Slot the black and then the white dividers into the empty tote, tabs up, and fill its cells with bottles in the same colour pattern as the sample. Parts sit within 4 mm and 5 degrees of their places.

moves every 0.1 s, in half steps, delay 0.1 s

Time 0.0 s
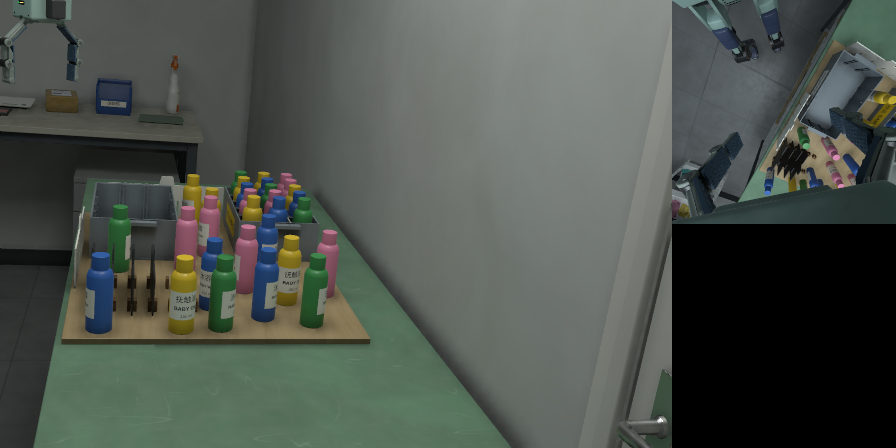C516 R358562662500600500556500583138e276476689

hold
B501499501
B503496505
B506493510
B510489516
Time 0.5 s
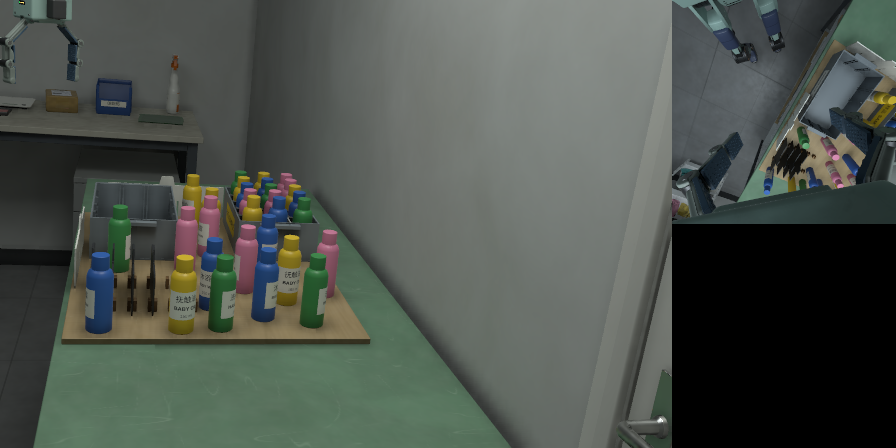C516 R359562662500600500555500583138e276476688

B513485521
B516481525
B519479529
B522476534
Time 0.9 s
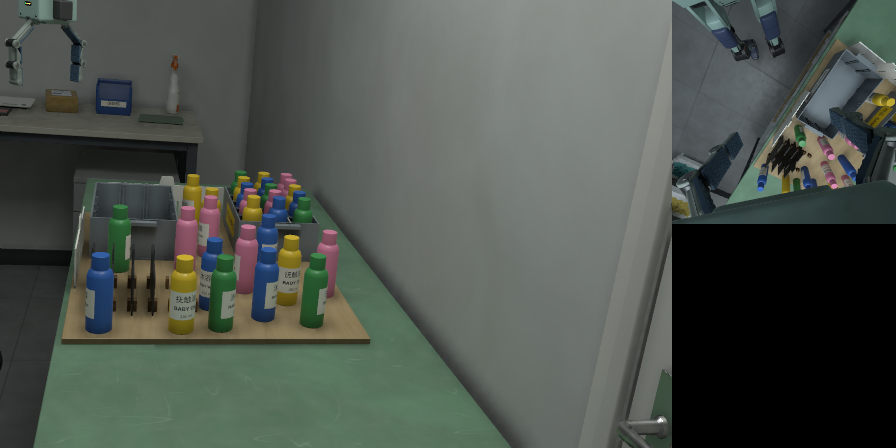C516 R362562660500600500549500587138e278476681

B524474537
B526471540
B529469544
B530468546
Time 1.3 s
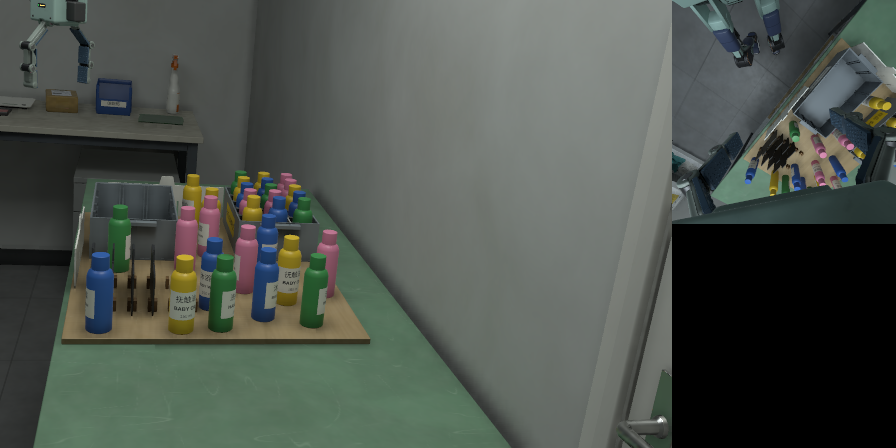C516 R369562657499600500539500592138e283476668

B532466548
B533465550
B533464551
B534464552
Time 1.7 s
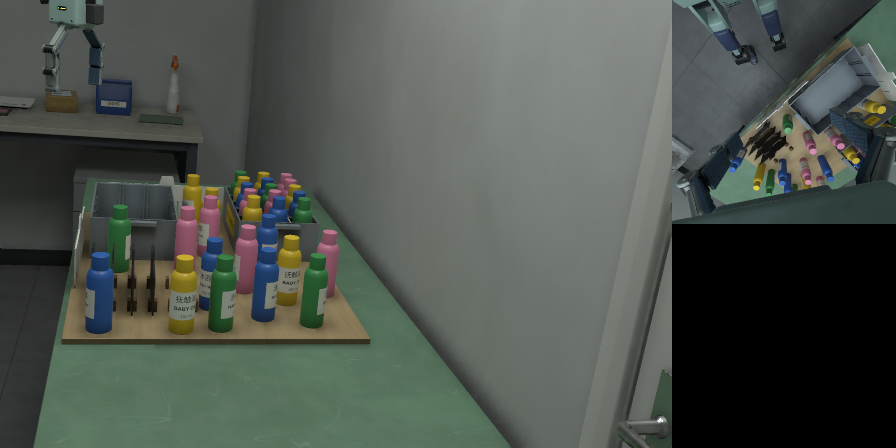C516 R379562654499600500524500597138e291476652

B534463552
B534464551
B533465550
B532466549
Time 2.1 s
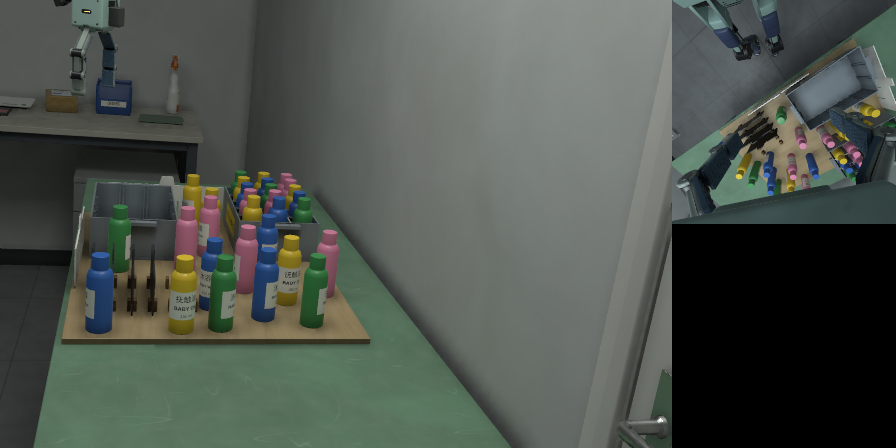C516 R389562652499600500509500600138e303476637

B531466548
B529468545
B527470542
B525473539
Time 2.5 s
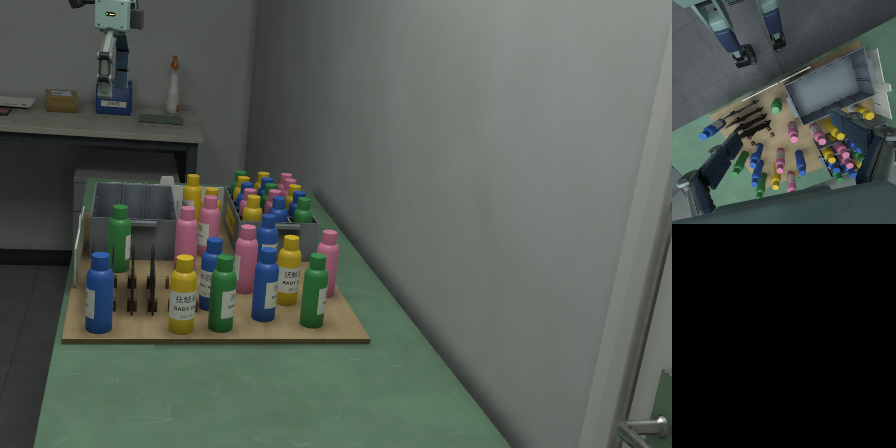C516 R398562652499600500494500600138e316476624

B523476535
B520478531
B517480527
B514483522
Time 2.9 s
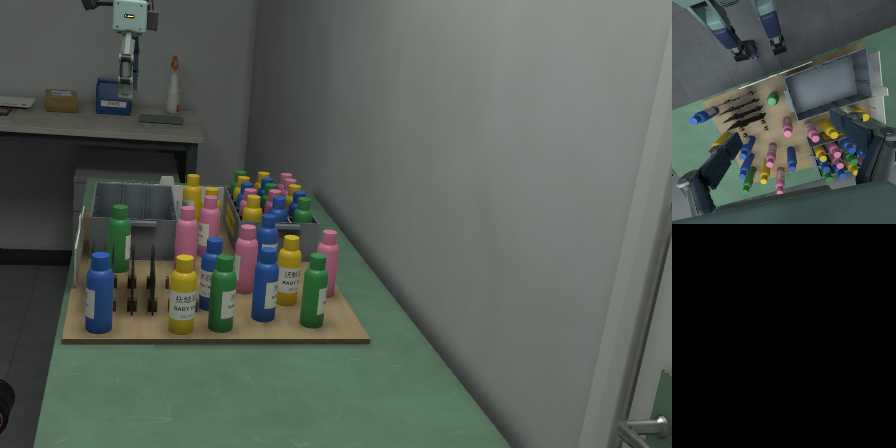C516 R405563653499600500484500599138e326476616

B512487518
B508491513
B505495507
hold
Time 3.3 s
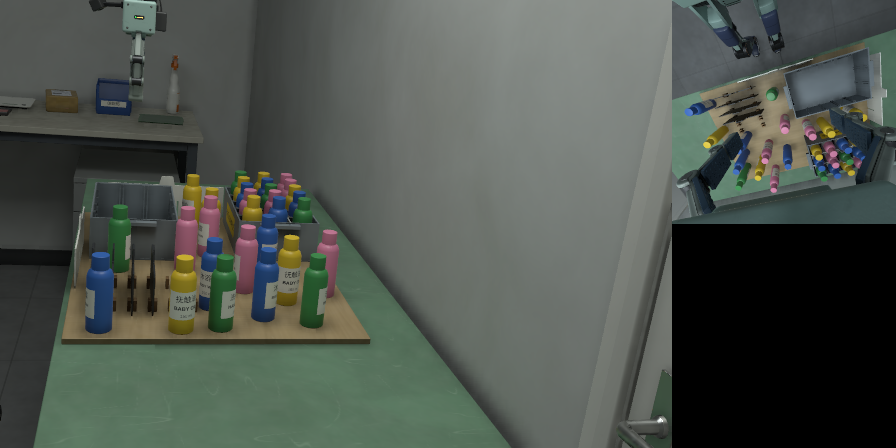C516 R408563653499600500479500598138e332476612

hold
hold
hold
hold
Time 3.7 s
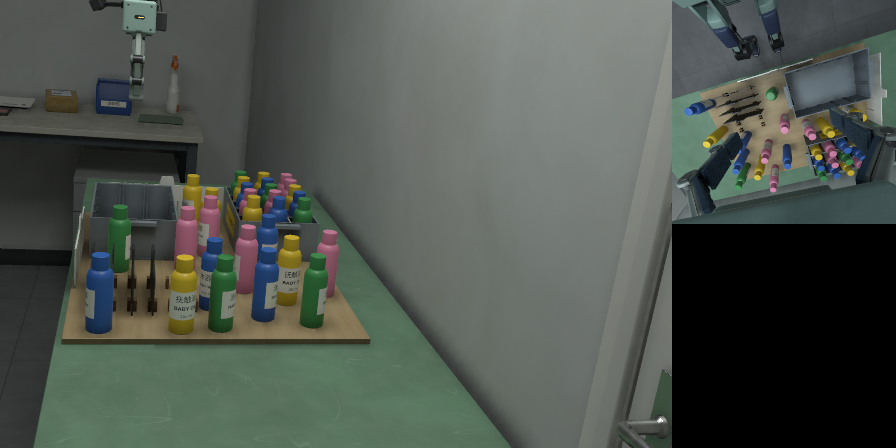C516 R408562653499600500479500598138e333476612

R501500494500506500460
R502500487500512500460
R502502477500520500460
R504502469500528500460
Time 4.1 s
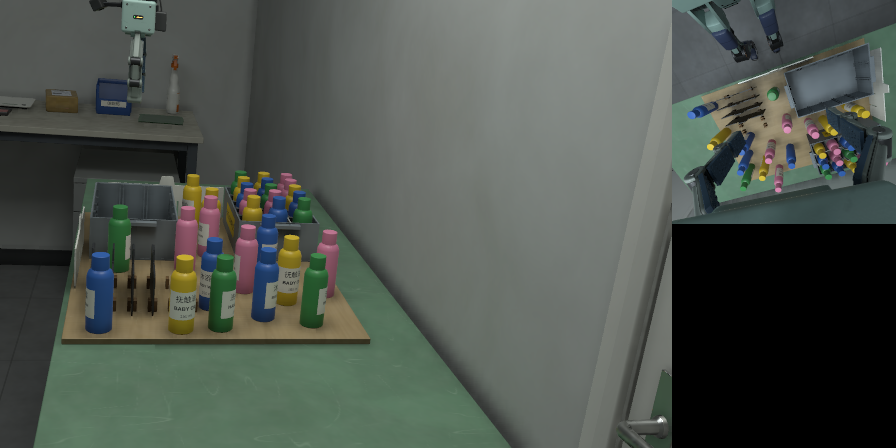C516 R409562651499600500485500599126e332476612

R504502465500532500460
R503502463500534500460
R502504461500536500460
R501506464500534500460
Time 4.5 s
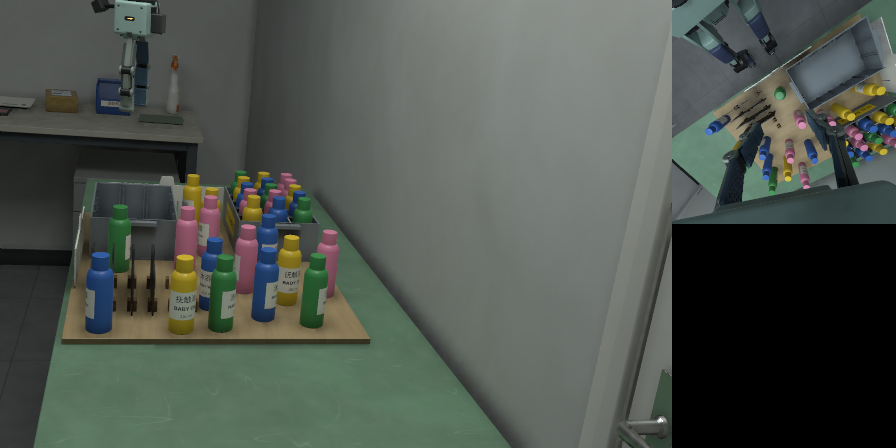C516 R409563644499600500510500599069e330475611

R501506464500534500460
R500508462500536500470
R499510461500536500500
R499512461500534500500
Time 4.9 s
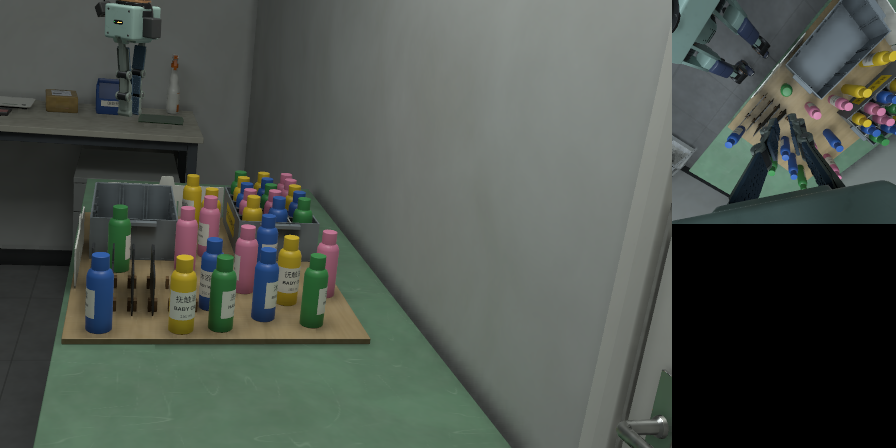C516 R409565635499600501537499593017e327475610

R497514462500534500500
R496516460500536500500
R495518461500534500500
R495522461500534500500
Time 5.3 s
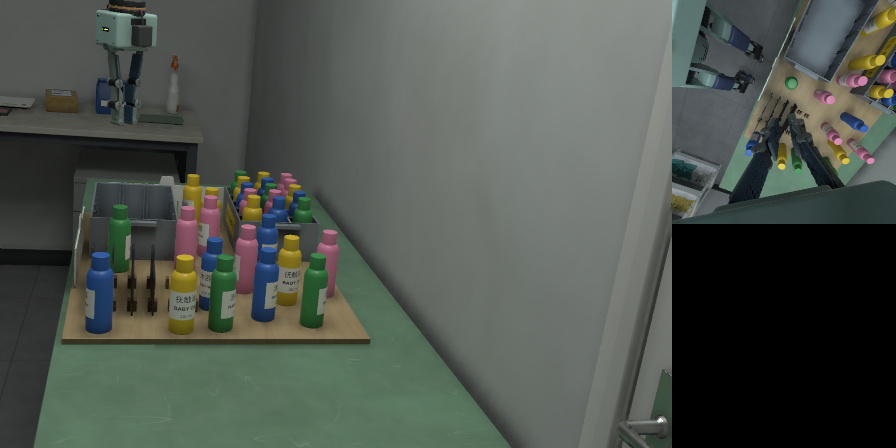C516 R408568627500600501560499580017e325475610

R495526461500536500500
R495528461500534500500
R494534459500534500500
R492540458498536501500
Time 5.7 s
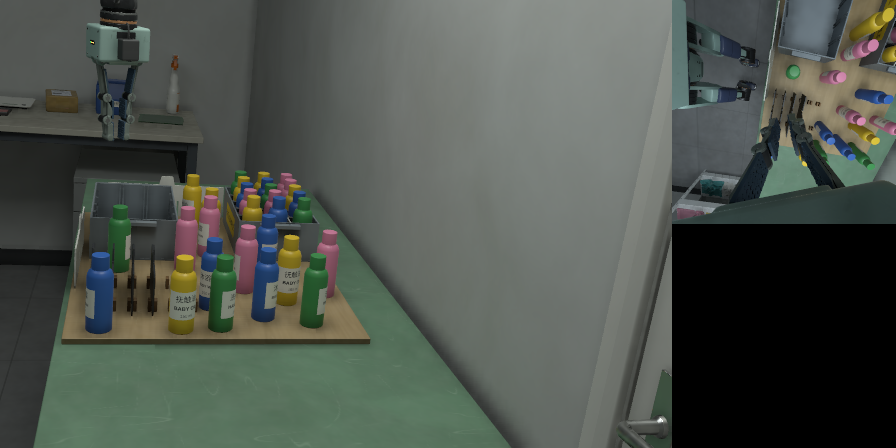C516 R407574618500600502579499561017e324475609

R491550459498536501500
R490560461499534498500
R491576463499530498500
R491588466500528500500
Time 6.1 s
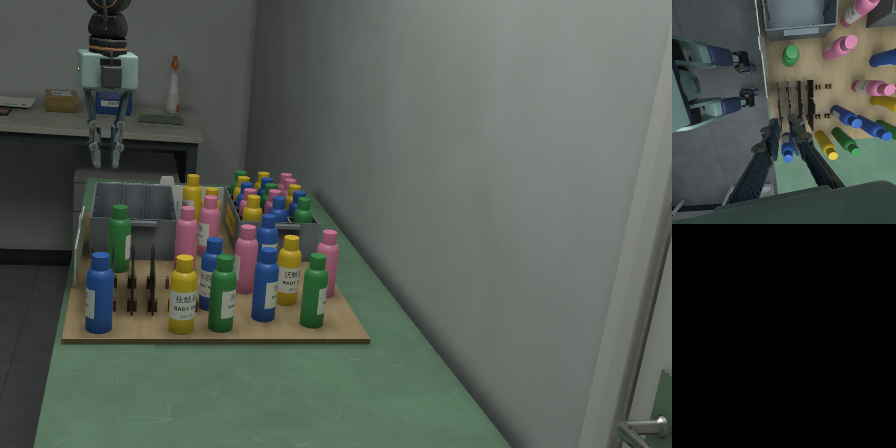C516 R405586609500600501593499538017e326475608

R493594474500522500500
R497590483499514498500
R496578490499508498500
R498558497
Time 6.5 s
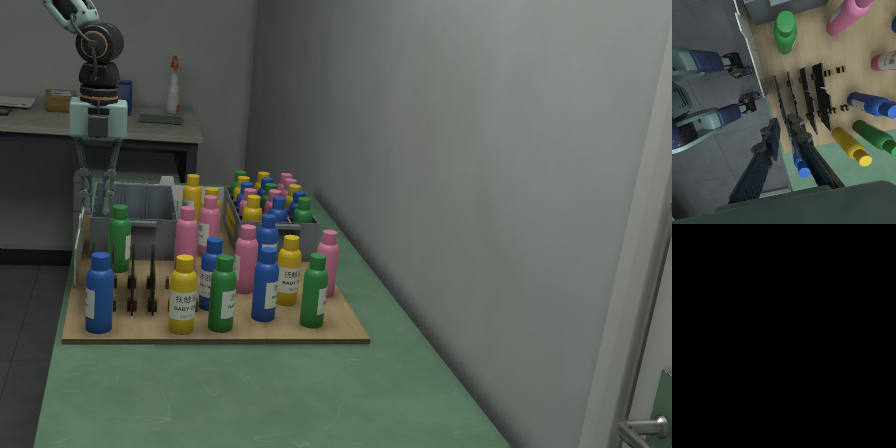C516 R403607604500600501597500524017e337476605

R500538500
R500524500
R500512500
R500506500
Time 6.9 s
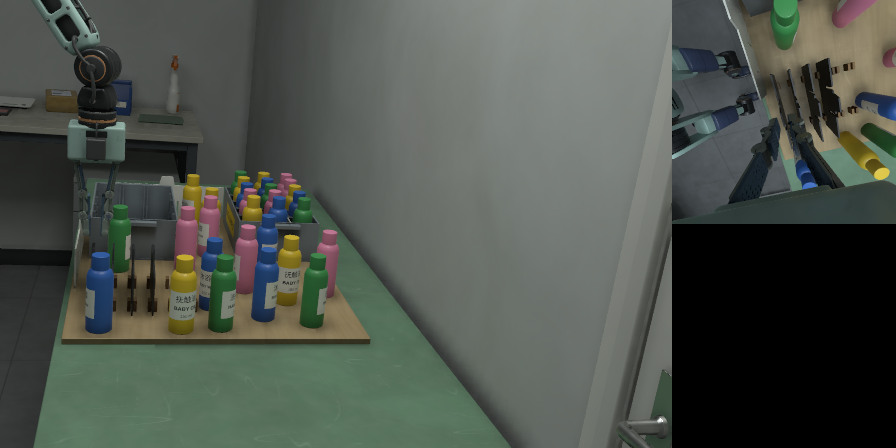C516 R403615604500600501597499523017e344478604

hold
hold
hold
R498512497500502500500
R497526495501502502500
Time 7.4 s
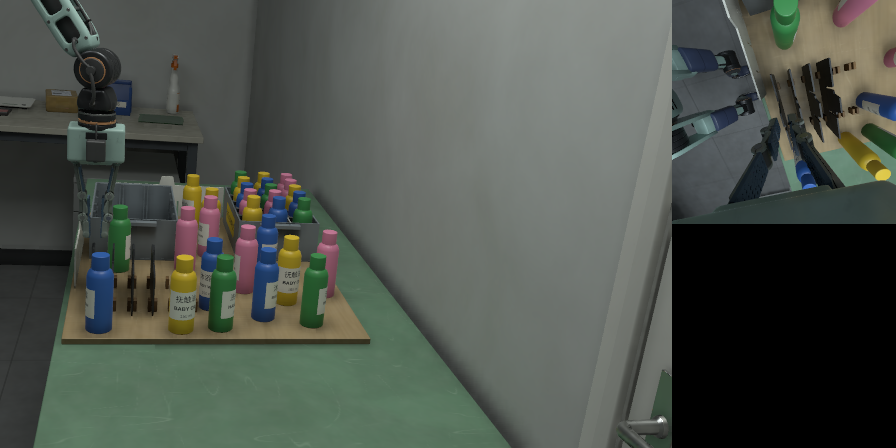C516 R403615604501600501597499523017e345478604

R497536495
R498536497
R499528498
R500520500
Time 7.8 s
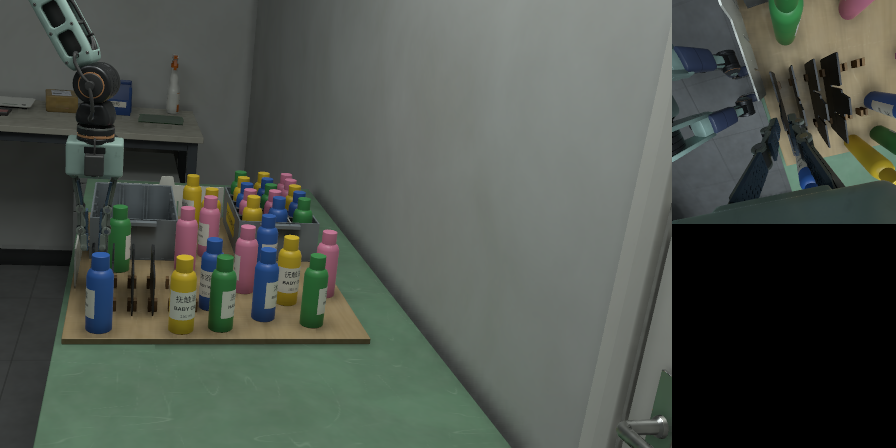C516 R402622603500600501598500522017e351481603

R500512500
R500506500
hold
hold
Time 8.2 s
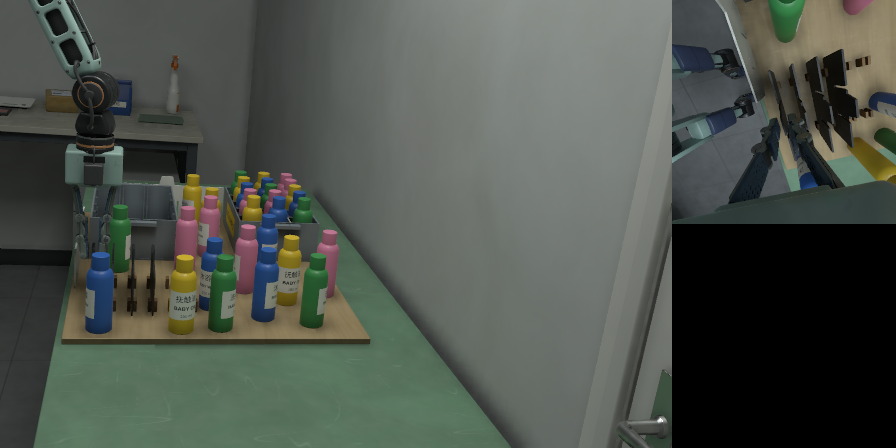C516 R402625602500600501597500522017e354482602

R500500500500500500483
hold
hold
hold
hold
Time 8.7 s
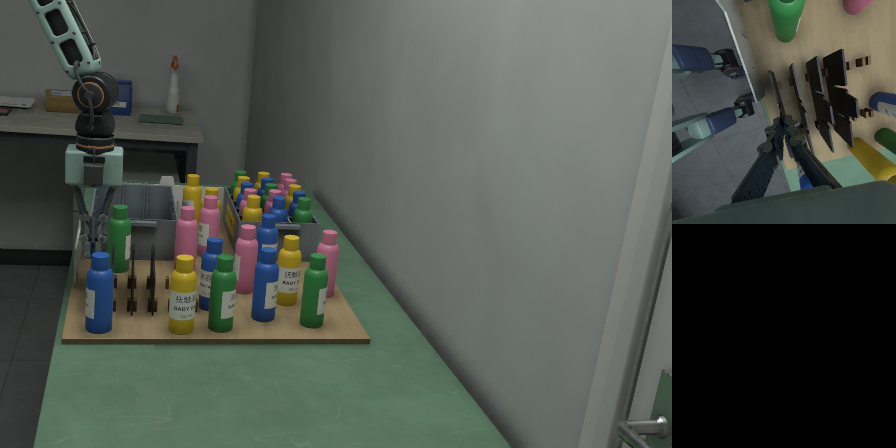C516 R402625602500600501597500522003e354482602

hold
hold
hold
R501482502
R499462503
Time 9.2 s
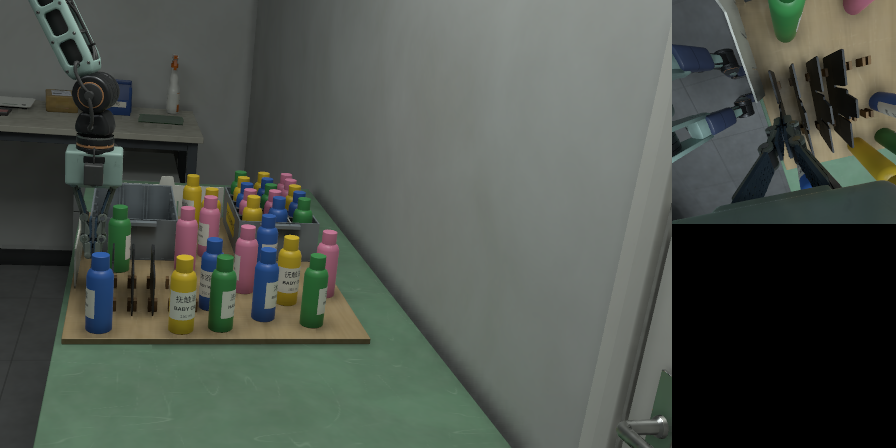C516 R402625602500600501597500522002e354482602

R500438507500498500500
R501422513500496500500
R504412526500492500500
R507408538500486500500
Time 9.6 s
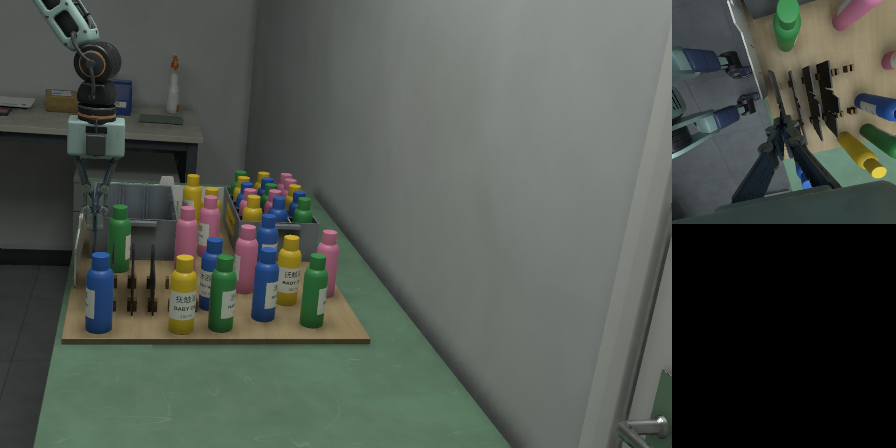C516 R403610605500600501597500524002e343478604

R508414554499480503500
R509428567499476503500
R511444583500472500500
R510458592500468500500
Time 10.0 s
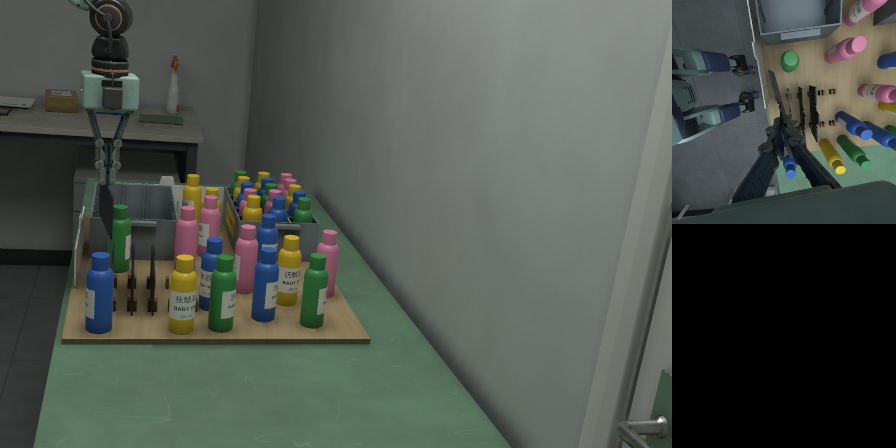C516 R405592618500600500592500540002e332475608

R508472596501464502500
R507484599503464501500
R505494596502466499500
R502498595502464499500
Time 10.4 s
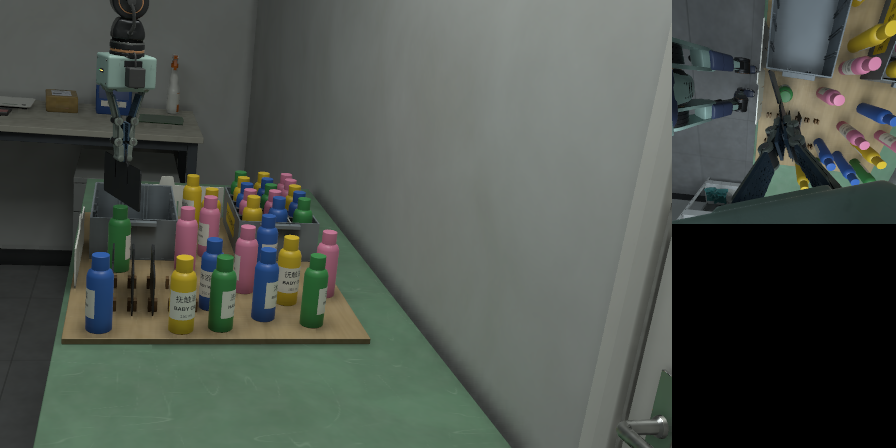C516 R407587639499600500578500562002e333476611

R500500592503464501500
R499502593503464501500e540510511
R497502589502466499500
R496502585502466499500
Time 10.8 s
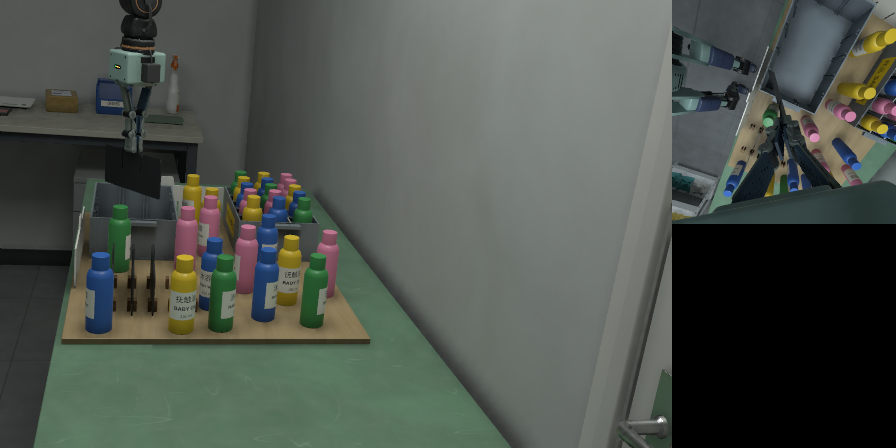C516 R407587659499600500558501581002e342478614

R493502587500464500500
R490502586500466500500
R487504586502466499500
R485506582502464499500
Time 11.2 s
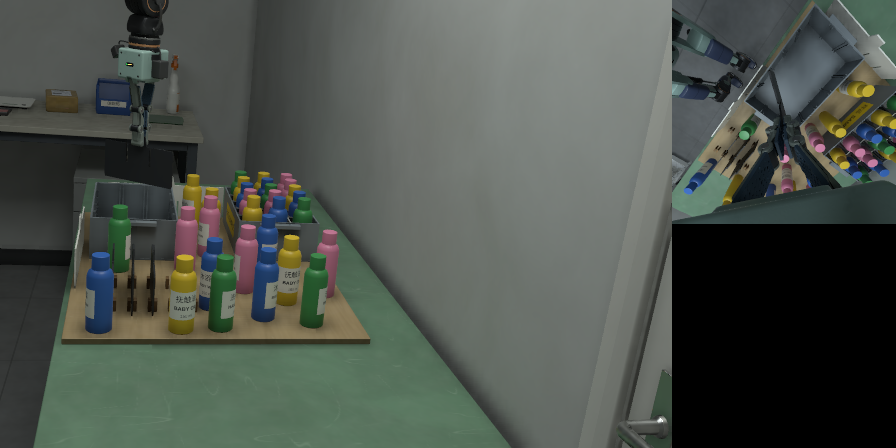C516 R406588678499600500535501594002e350481619

R484506581503464501500
R482508582503464501500
R479510579502466499500
R476512579500466500500
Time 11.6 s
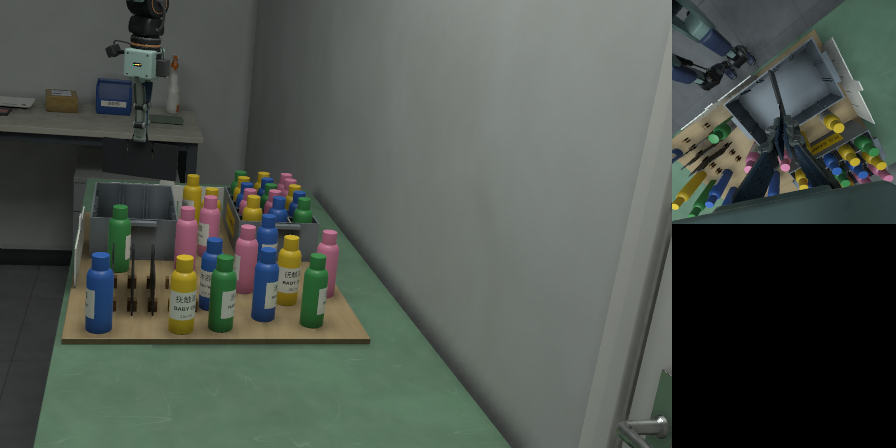C516 R402589696499600500508500600002e358486626

R476518576500466500500
R478524570502468499500e530530538
R481532552502474499500
R488534533502482499500
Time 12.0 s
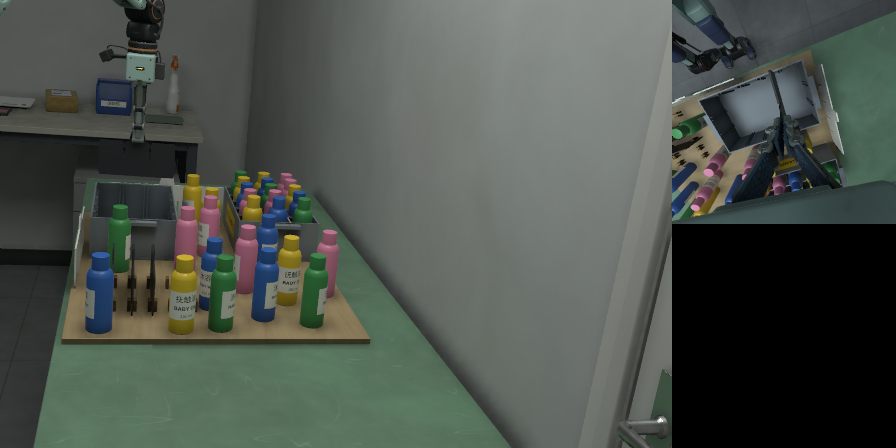C516 R397594712499600499483501599002e364492636

R492530517
R499520506
R500512500501500502500
hold
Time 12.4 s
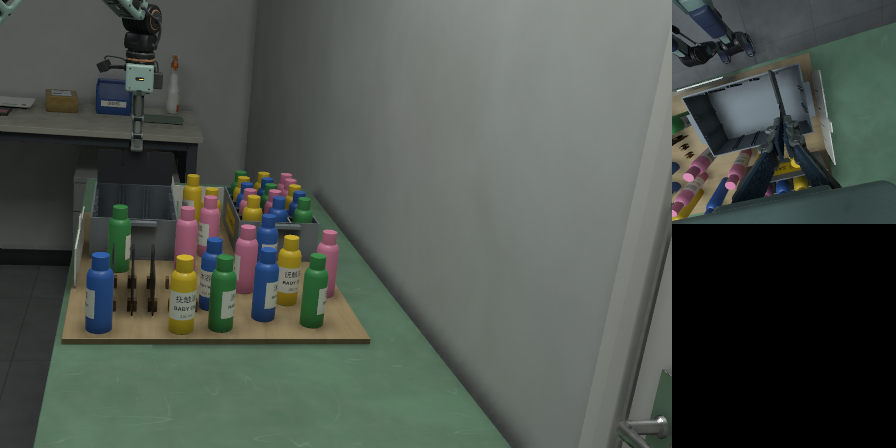C516 R396600715499600500478500597002e367495640

R500504500
hold
hold
hold
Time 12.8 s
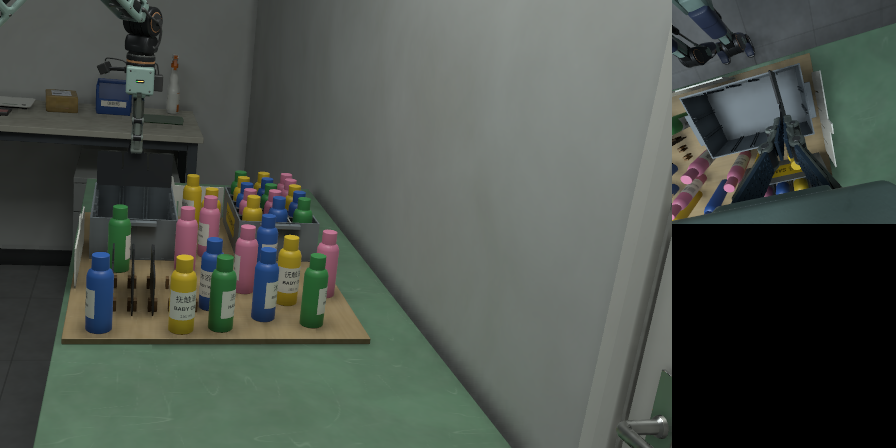C516 R396601715499600500477500597002e367496640

R499504498
R501508497
R502516499
R500524500
R500532500
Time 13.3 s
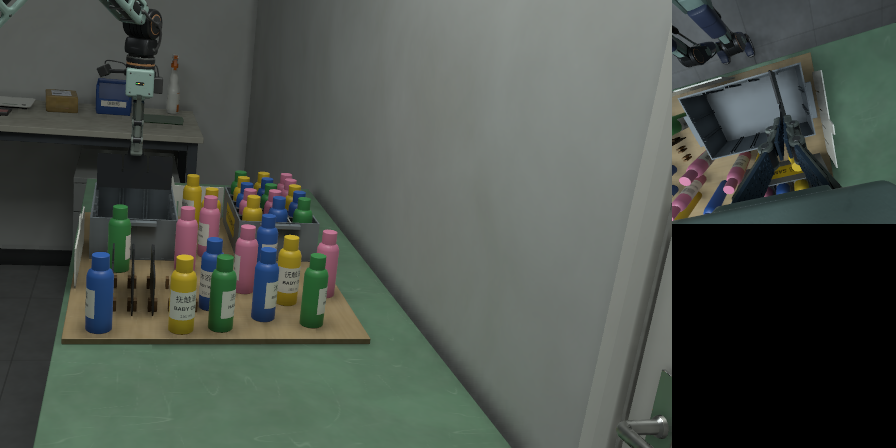C516 R396603715499600500477500597002e368496640

R500538500
R500552500
R500562500
R500562500
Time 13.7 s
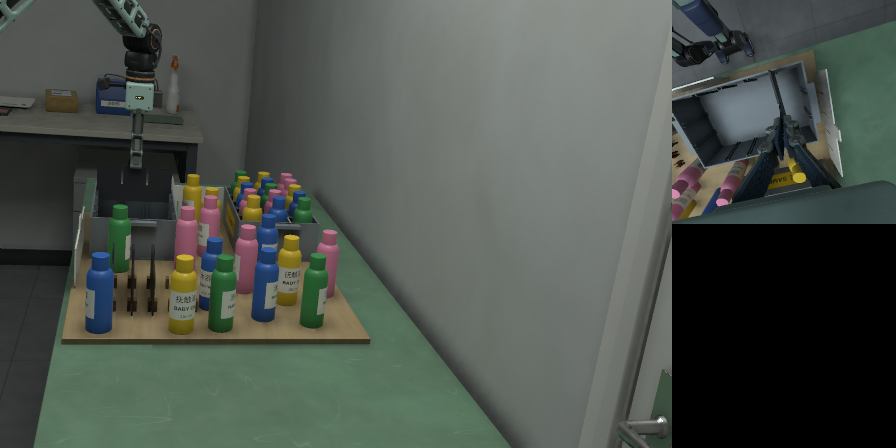C516 R396611715499600500477500597002e370499643

R501550502
R500536500
R500522500
R500512500
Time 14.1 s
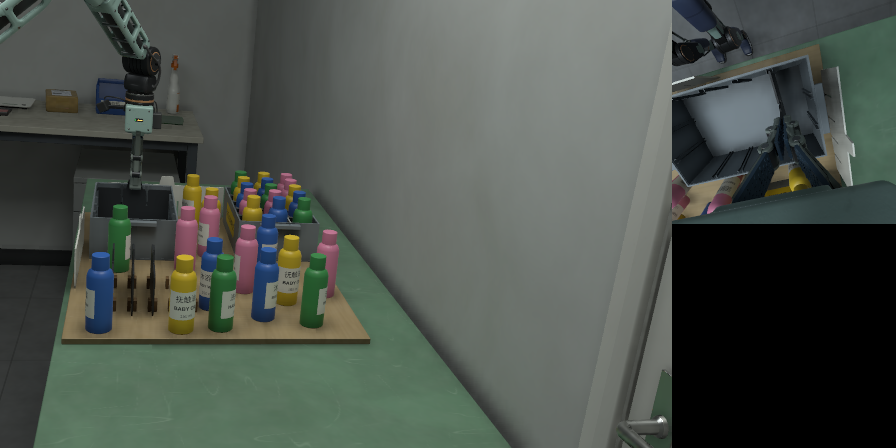C516 R396623715499600500477500597002e373504646

R500506500
hold
hold
R500500500500498500510
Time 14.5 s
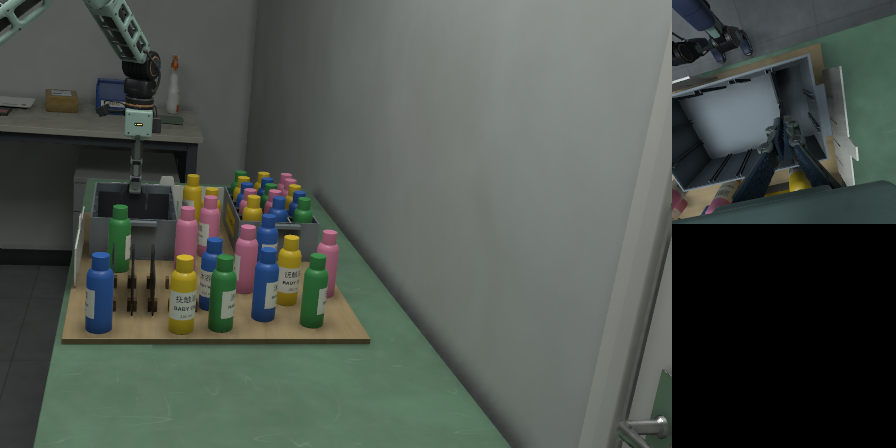C516 R396625715499600500477500597002e373504647

hold
hold
hold
hold
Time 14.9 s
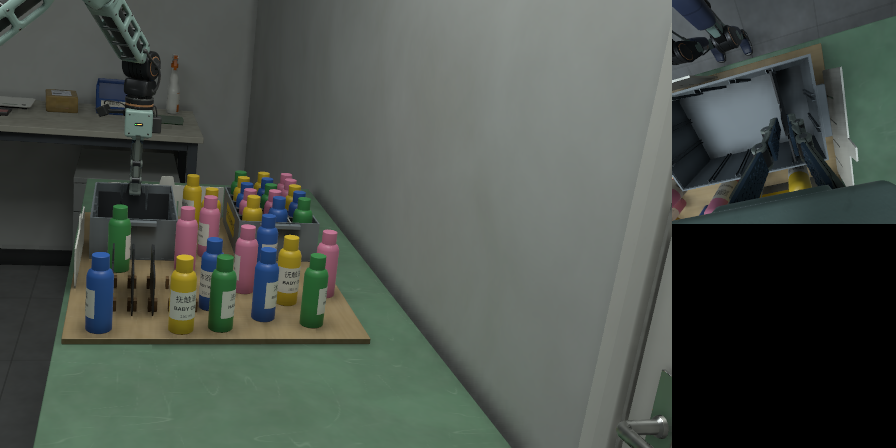C516 R396625715498600500477500597016e374504647

R500498500
R500490500
R500476500
R502458492500504500500
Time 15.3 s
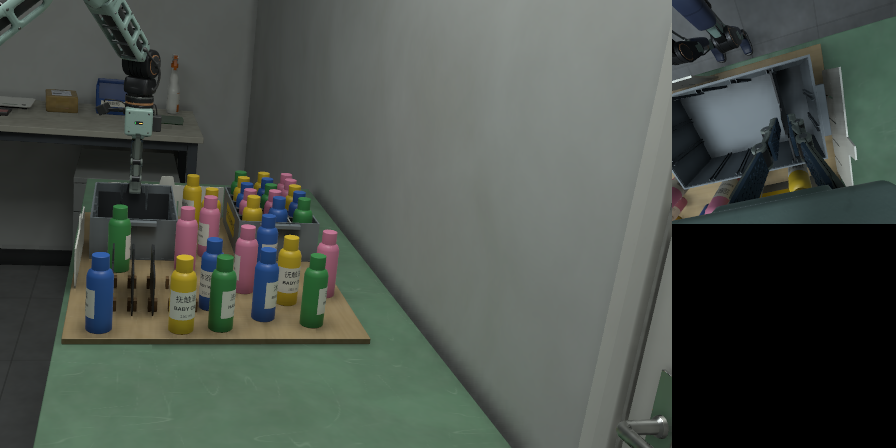C516 R396623715499600500477500597016e373504646

R506440480500510500500e484470467
R511438460500518500504e481462455
R519452439500526500500
R522468425500532500500
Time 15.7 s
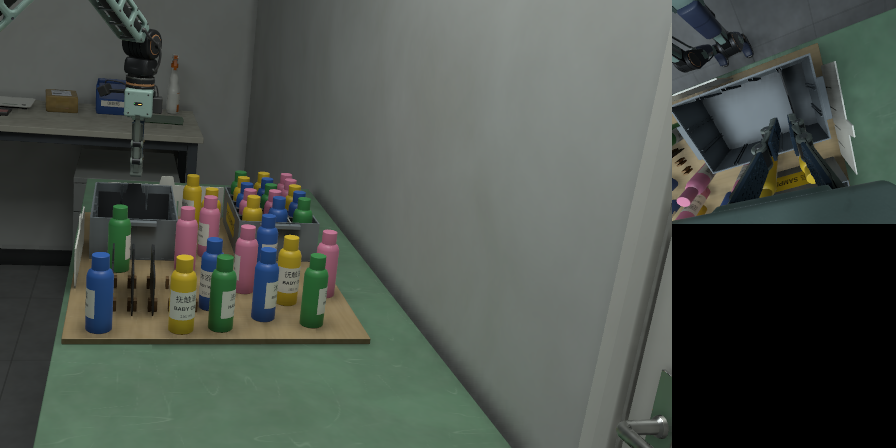C516 R398611709499600500487499599019e370498640

R522480422500534500500
R521486421498536501500
R520490419498536501500
R520494419498534501500
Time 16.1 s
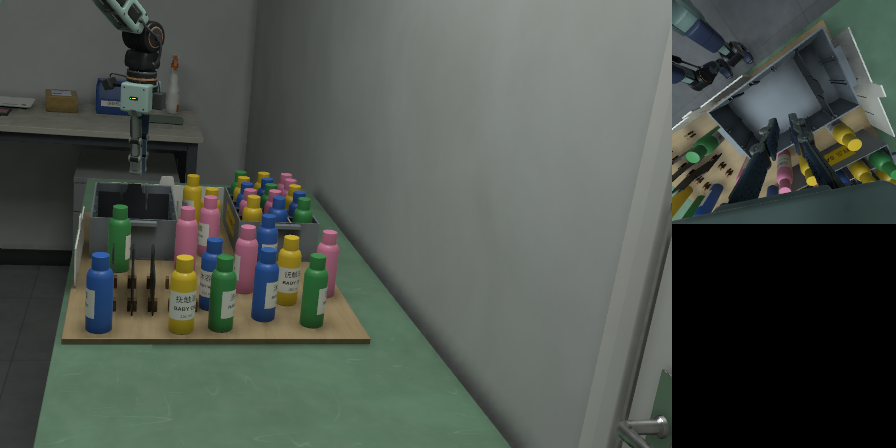C516 R402607691499600501514499599020e364489629

R519496420500534500500
R518498418500534500500
R516498415498534501500
R516500415498534501500
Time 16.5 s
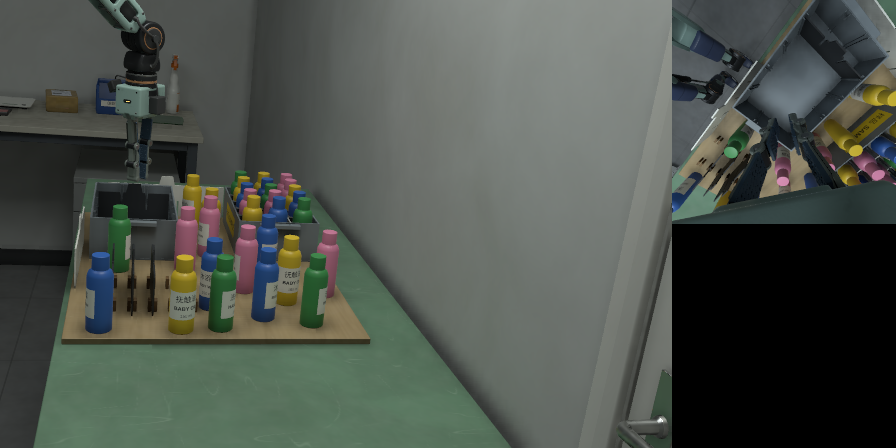C516 R406606673499600501539499592020e358484621

R515500418500534500500
R514500416499536498500
R511500415497534499500
R508502415498534501500
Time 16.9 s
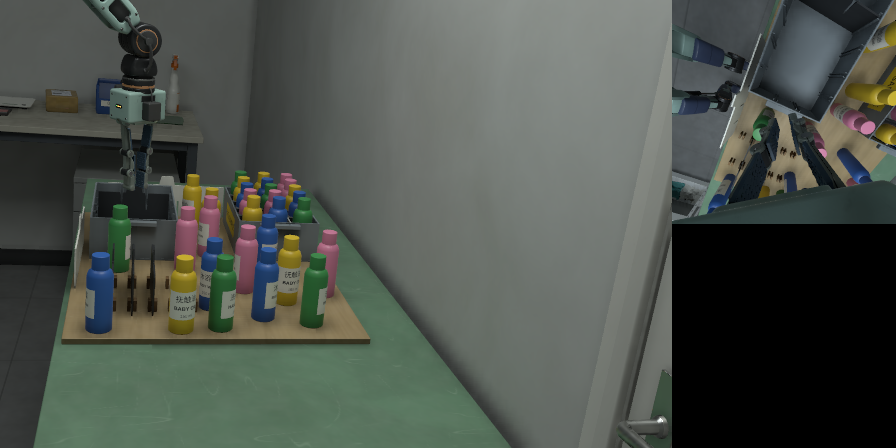C516 R409606654500600501562499578020e352481615

R509504412500534500500
R508504415500534500500e486494473
R506504411498534501500
R508504410498534501500
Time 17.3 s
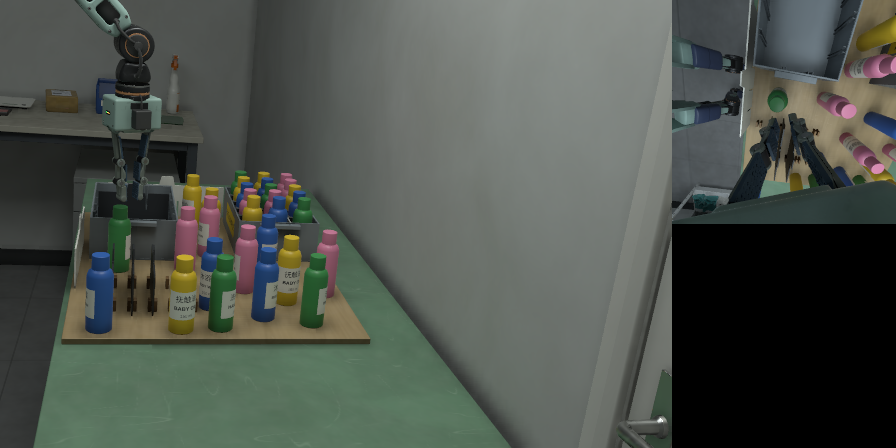C516 R410606638500600502579499562020e348479610

R505506410500534500500
R503510411499534498500
R502512412497534499500
R502516423498530501500
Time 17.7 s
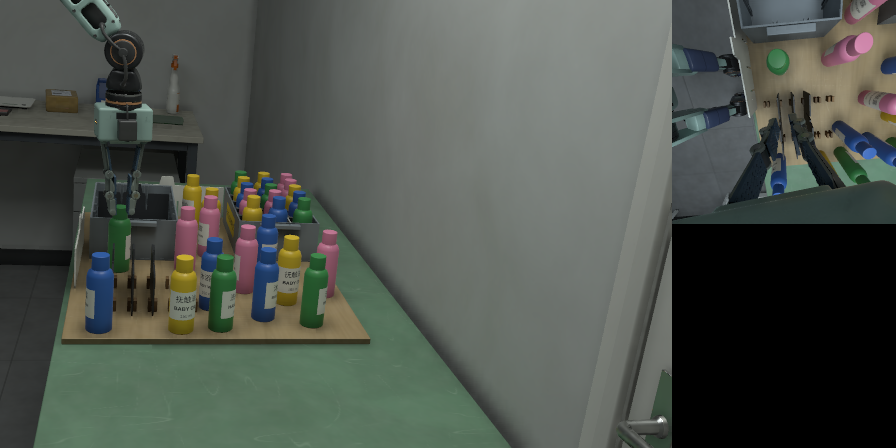C516 R411608616501600502593499536020e346479606

R502522442500522500500
R499526465500512500500
R499524484
R501518497497502499500
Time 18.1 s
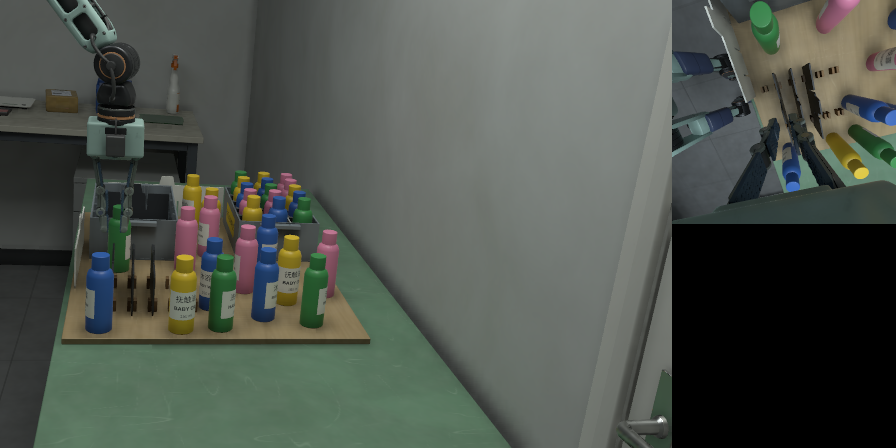C516 R411613604500600502597499523020e348480603

R501510502
hold
hold
hold
R500514500
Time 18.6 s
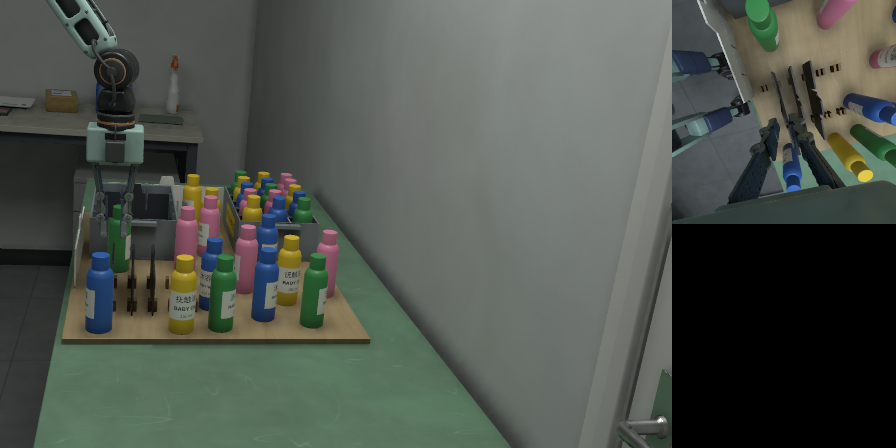C516 R411615604501600501598499522020e350480603

R501528502
R501536502499500503500
R500536500
R500530500
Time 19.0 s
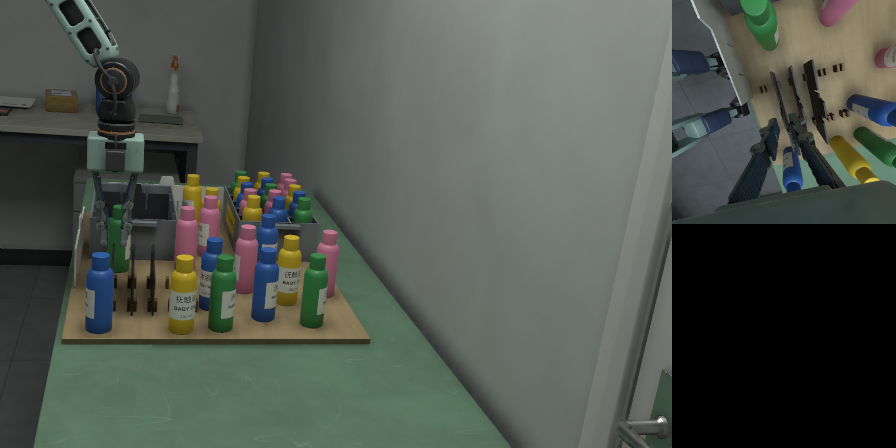C516 R411620605500600501598500522020e355482602

R498522501
R500512500
R500506500
hold
